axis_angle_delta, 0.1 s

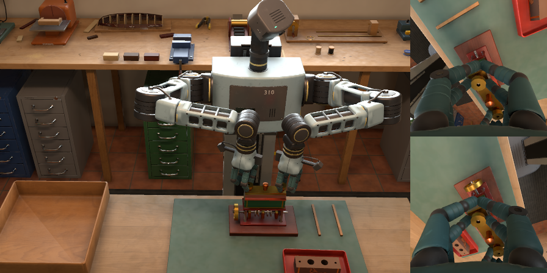R 404 -55 1037, 1 0 -100, -90 43 -1, 0, tips 19 -8 128, 19 5 126, -19 17 131, -19 -19 131. L 420 83 1038, 0 0 -100, 90 -43 0, 0, tips 19 9 127, 19 -4 126, -19 -18 131, -19 18 131. Base. Camera 1526 -147 2026, -81 -2 -59, -2 100 0

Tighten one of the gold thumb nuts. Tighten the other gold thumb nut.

right position: -0.9 0.7 0.0; rotation: 0.00 0.01 -1.00 36.0; gripper: 1.6; thumb: 0.0 -0.9 0.3; index: 0.0 1.2 0.4; middle: 0.0 0.0 0.0; ring: 0.0 0.2 0.0
left position: 0.8 -0.8 0.0; rotation: 0.00 0.00 -1.00 36.0; gripper: 1.4; thumb: 0.0 0.9 0.3; index: 0.0 -1.1 0.4; middle: 0.0 0.6 -0.2; ring: 0.0 -0.5 -0.1
base: 0.0 0.0 0.0
